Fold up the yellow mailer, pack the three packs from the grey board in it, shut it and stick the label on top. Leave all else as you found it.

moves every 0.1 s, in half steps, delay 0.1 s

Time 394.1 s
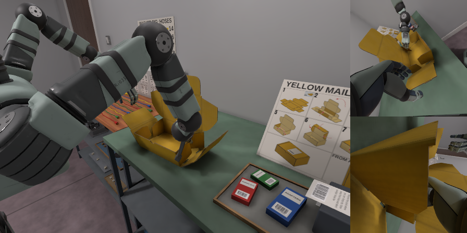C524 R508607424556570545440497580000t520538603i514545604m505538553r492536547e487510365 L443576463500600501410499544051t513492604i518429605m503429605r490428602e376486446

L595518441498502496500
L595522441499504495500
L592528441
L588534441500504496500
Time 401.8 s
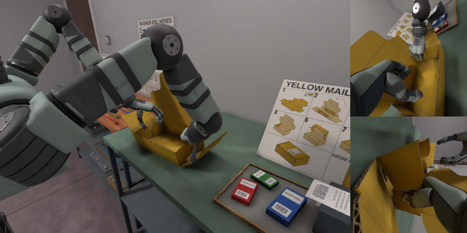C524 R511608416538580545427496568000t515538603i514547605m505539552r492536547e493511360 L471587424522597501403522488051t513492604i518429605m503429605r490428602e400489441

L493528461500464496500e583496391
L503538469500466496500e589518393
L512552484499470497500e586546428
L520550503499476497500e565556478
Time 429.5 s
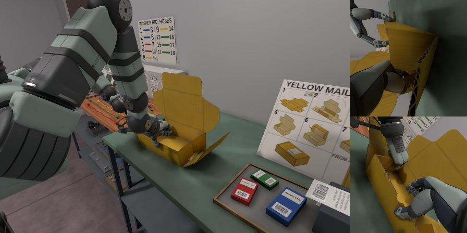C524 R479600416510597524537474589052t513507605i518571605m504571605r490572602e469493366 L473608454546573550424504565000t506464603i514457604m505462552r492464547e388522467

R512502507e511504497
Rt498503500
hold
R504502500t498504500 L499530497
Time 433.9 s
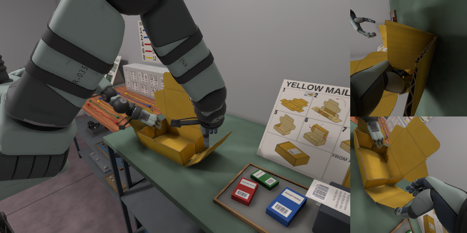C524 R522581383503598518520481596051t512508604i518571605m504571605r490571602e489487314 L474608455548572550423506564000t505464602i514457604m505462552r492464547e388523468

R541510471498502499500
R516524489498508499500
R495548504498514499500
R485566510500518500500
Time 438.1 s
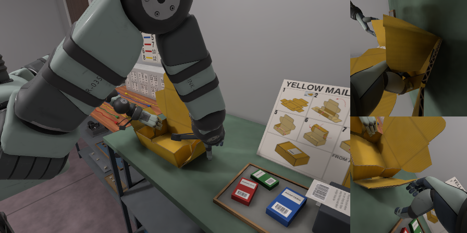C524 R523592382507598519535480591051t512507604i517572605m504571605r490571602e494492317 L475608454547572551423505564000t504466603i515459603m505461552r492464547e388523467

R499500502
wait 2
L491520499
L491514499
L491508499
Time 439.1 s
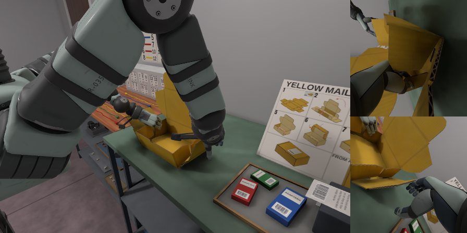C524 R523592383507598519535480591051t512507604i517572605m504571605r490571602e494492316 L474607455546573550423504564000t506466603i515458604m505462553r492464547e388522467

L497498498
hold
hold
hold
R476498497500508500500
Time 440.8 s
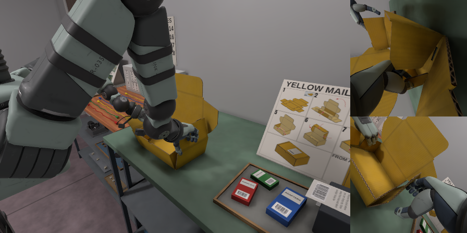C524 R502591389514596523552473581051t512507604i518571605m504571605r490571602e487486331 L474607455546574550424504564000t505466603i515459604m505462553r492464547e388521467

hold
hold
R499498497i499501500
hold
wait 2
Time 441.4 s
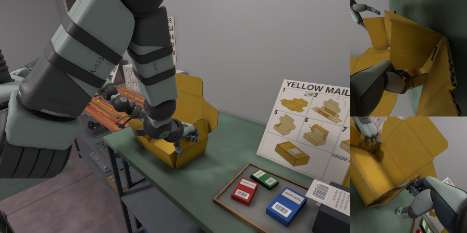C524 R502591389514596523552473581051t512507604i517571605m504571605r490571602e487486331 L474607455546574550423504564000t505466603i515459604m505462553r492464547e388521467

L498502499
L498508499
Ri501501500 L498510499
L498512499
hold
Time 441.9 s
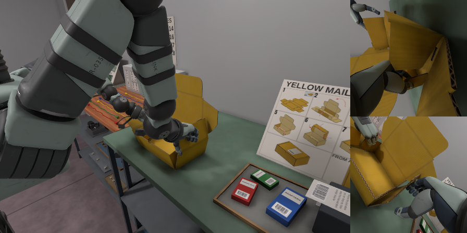C524 R502590389514596523552473581051t512507604i517571605m504571605r490571602e487486331 L474607454546573550423505564000t505466603i515459603m505462553r492464547e388522467

L499512502
L499512502
hold
hold
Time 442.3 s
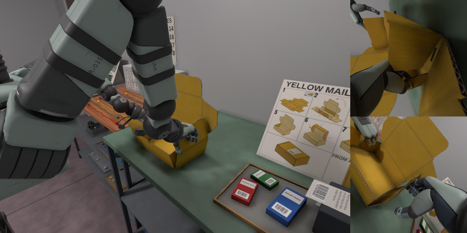C524 R502590389514596523552473581051t512507604i518572605m504571605r490571602e487486331 L474607454546573550423505564000t505466603i515459603m505462552r492464547e388522467

Ri501499500 L499514502
R501500503 L500514504 B499500500
R504500509 L501514510 B497499499
R507500516 L503514518 B493497498
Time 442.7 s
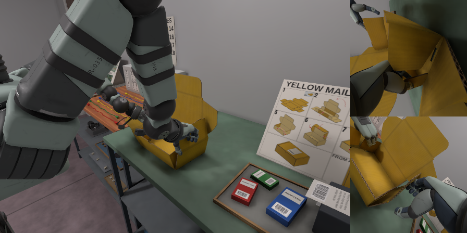C524 R502591389514596523552473581051t512508604i518571605m504571605r490571602e486486331 L474607454547573550423505564000t504466603i515459603m505462552r492464547e388522467

R508500521i500500501 L503512525 B490495498
R507500523 L505512526501498503500t514460472i508533472 B489495497
R508500521 L503514525 B490495497
R505500519500498500500 L504512521 B491496498
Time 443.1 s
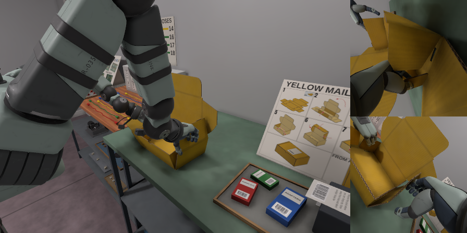C524 R502591388514596523553473580051t512508604i518571606m504571605r490571602e482486331 L474608454546573550423505564000t504466603i515459603m505462552r492464547e386523463

R503500514 L501512514 B494498499
Ri499500499
L496514502
hold
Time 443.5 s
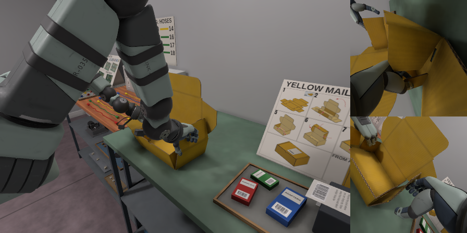C524 R501591388514596523552473581051t512508604i518571606m504571605r490571602e481486330 L474608454546573550423505564000t504466603i515459603m505462552r492464547e386523462

hold
hold
Ri501501500
Re514506485
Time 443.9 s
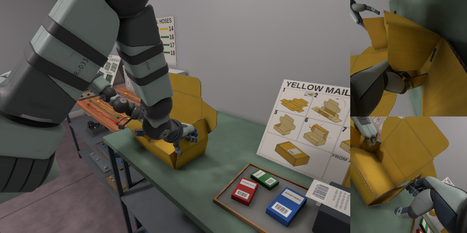C524 R501591388514596523552473581051t512508604i517571605m504571605r490571602e481486331 L474608454547573550423505564000t504465603i515459603m505462552r492464547e386523462

Ri501501500e525512470
R496502502e524514472
R480502507504506498500e501506514
R461504514507512492500e472496563
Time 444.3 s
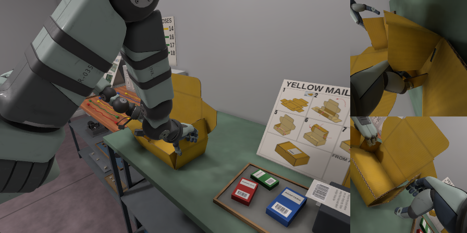C524 R501591389515596524553472580051t512508604i518571605m504571605r490571602e485488326 L474608454547573550423505564000t504466603i515459603m505462552r492464547e386523462

R450506521508510491500e449494598
R449510523510508492500e430502614
R454512522512502491500e421514618
R457516518513498489500e409532622
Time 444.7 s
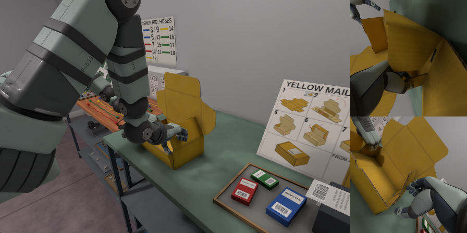C524 R492592393522593529556464575051t512508604i517571605m504571605r490571602e476487343 L474608454547573550423505564000t504465603i515459603m505462552r492464547e386523462

R468518518511494493500
R484524516507490497500e525530517
R503528511503490499500t503500501i501499501e577524472
R516530512500492500500e569526474 L501514498
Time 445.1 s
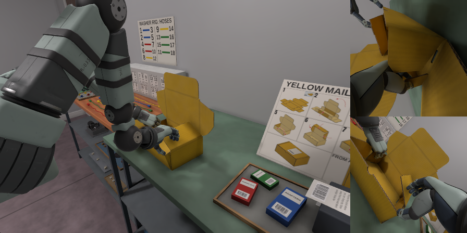C524 R486594395524590536550456575048t507511603i517573605m504571605r490571602e471492355 L474608454547573550423505564000t504465603i515459603m505462553r492464547e386523462

R524528519500492500500t508496502i501498500e546530493 L500516500
R522524525t509488502i501497500 L499516502
R522510525503496499500t505492501
R512502514
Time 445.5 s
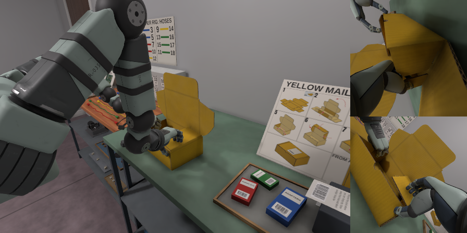C524 R490597399523590537547457577054t516504605i518571605m504571605r490571602e476495354 L474608454547573550423506564000t504465603i515459603m505462552r492464547e386523462

R509500505t500500501
Rt498509500i499496500m500498500r500497500
Rt497510500r500494500
hold
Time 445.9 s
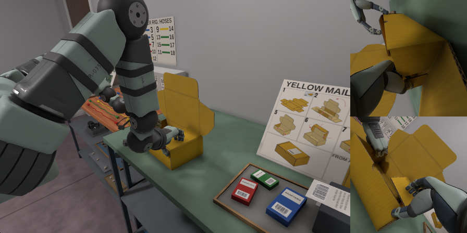C524 R491597400523590537547456577055t516503605i518570606m504570605r490570602e477496354 L474608454547573550423505564000t504465603i515459603m505462552r492464547e386523462

Rt498509500
L497514501t515462475i508532475
L496512500504502500500t513468482i506527482
L494508499505502499500t512472486i505523486
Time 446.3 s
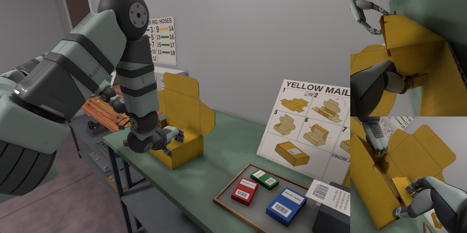C524 R491597400523590538547456577053t514504605i517570606m504570605r490566602e477496354 L474608454547573550423505564000t504466603i515459603m505462552r492464547e386523462

L494506499507500497500t510475488i504520488
L494502499506500494500t510478490i504519490
Rm500499500r500499500 L497500498510502492500t509479491i503517491
Rt500507500 L498498499511502490500t508480492i503516492
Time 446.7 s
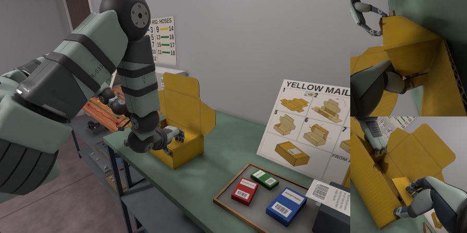C524 R491597400523590538547456577051t513506605i517569606m504570605r490566602e477496353 L474608454550569553424506564000t506466603i514458604m505462553r492464547e385524462

Rt500507500i500496500m500498500 Lt508481492i503515492
Rr500499500 Lt507481493i502514493
Lt507482493
Rt500507499i500496499m500498500r500499500 Li502513494
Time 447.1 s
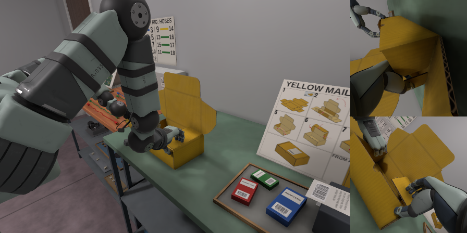C524 R491597400523590537547456577049t513508605i517569606m504569605r490564602e477496353 L474607455553565555424506565000t506467604i515459604m505462553r492464547e384526463

Rt500505499
Rt499503500i500498500m500499500 Lt506482493i501512494
Rt499501500
R500502500499498502500t499500500i500500501
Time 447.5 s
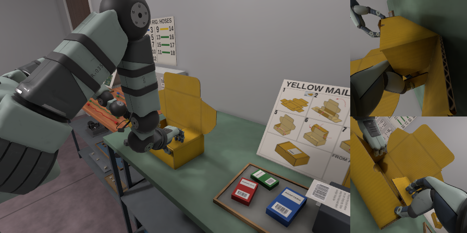C524 R491597400523590537547456577047t513508605i517567605m504569605r490564602e477496353 L474607455553565555424506565000t506467604i516459604m505462553r492464547e384526463

R500504500489498507500
R503506499479500511500m500501500
R504506498476498513500t500502500i500499500m500499501r500498500
R503510495475494515500
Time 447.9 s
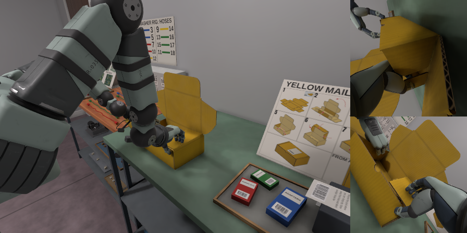C524 R491597400517594528548467581048t513508605i517567606m504569605r490565602e472491352 L473607454553565555424507565000t506467604i516458604m505462553r492464547e385526463

R505516491477486514500
R504520489482480510500m500499500
R503522488489484507500i500499500m500498500r500497501
Rr500496501
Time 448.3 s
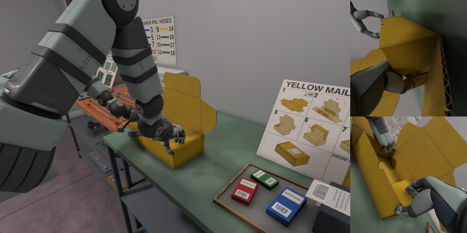C524 R492598399510598519541479589045t513509605i517567606m503567605r490565602e475490348 L473607454553565555424506565000t506467604i516459604m505462553r492464547e385526463

hold
hold
Lt505483493
R500512496495496504500r500497501
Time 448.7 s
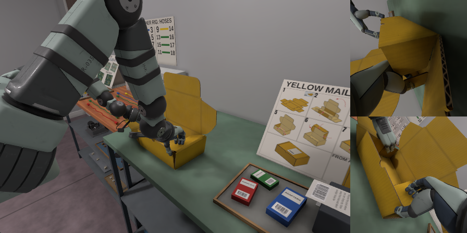C524 R492598399510598519540479589045t513509605i517566606m503566606r490564601e475490348 L473607455553565555424507565000t506467604i516458604m505462553r492464547e385526463

R501512494491482507500t499499500i500502500m500503500r500501501
R505514491489470507500t499496500i500507500m500507500r500508501
R507516488489462507500t499495500i500509500m500509500r500510501
R508516486487460506500t500495500r499511501
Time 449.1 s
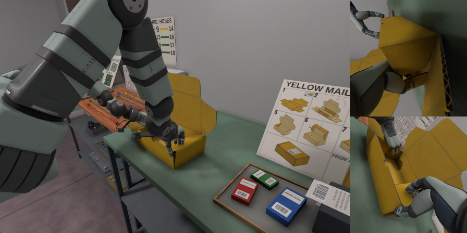C524 R492599398506599516527483595051t513507605i517570606m503571606r490566601e478490345 L473607454553565555424506565000t506467604i516459604m505462553r492464547e385526463

R508518486485460505500t500497500r499510501
R505518487484462504500r498507501
R505518491485462502500r498505500
R507520497483462501500r499501500
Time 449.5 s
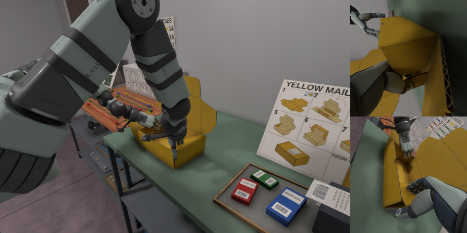C524 R493600397501600509500491600061t513503605i517575606m503578605r489580602e483492341 L473607454553565555424506565000t506467604i516459604m505462553r492464547e385526463

R511520504483462501500m500497501
R514518508484466500500m500496501r500498500
R511518502487480499500m499495502r500497500
Rm499495502r501497500
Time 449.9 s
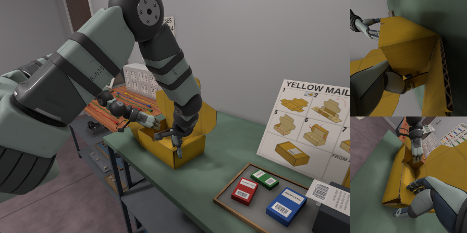C524 R495601399501600502475499597061t513503605i517575606m505578604r489579602e484495344 L473607454553565555424506565000t506467604i516459604m505462553r492464547e385526463

R504514493r501497500
R505514491495500501500m498496502
Rm498496502
Rm498496502
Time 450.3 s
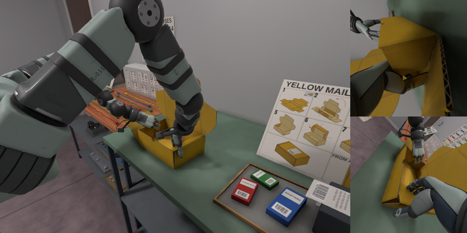C524 R495601399500600501473499596061t513503605i517575606m504577605r490577602e484496344 L473607454553565555424507565000t506467604i516459604m505462553r492464547e385526463

R506514494493500500500t500502500m499496501r500497500 Lt504483493
R508510502491494499500t500504500i500498500m499494501r500495500
R511506513491488499500t500504500
R510508518491486499500t500503500
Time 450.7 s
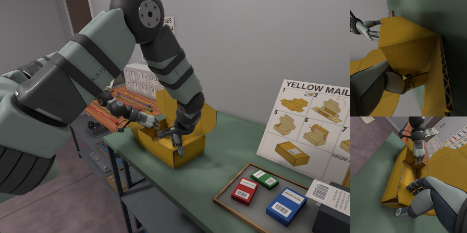C524 R495601400500600499469501595057t513505605i517574606m504574605r490573602e484496345 L473607454553565555424506565000t506467604i516459604m505462553r492464547e385526463

R506510517491488499500i500498499
R502512508486492496500t500504500i500500499m500499500r500498500
R500512500484494493500t500507500i500499500m500499500r500497500
R499508497487498495500
